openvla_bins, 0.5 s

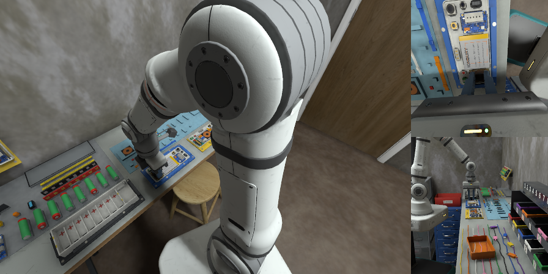R -172 124 616, 0 68 73, 71 52 -48, 19. Camera 557, 0 -68 -73

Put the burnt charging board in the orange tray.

146 90 115 128 128 128 32
